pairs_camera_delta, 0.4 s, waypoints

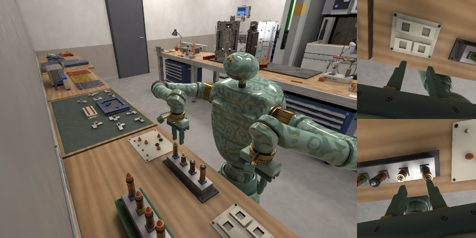R -2 101 918, 2 89 46, -64 -34 68, 40. L 246 216 616, 2 87 49, -58 -39 72, 40. Base. Camera 700, -2 -88 -48

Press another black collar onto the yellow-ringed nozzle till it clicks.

R: position x=-54 y=-16 z=+79 rotation rx=+0.3 ry=-7.7 rz=-4.0 | L: position x=+0 y=+0 z=+0 rotation rx=-0.6 ry=+0.5 rz=-0.1 | base forward=+0 left=+0 turn_left=+0.0
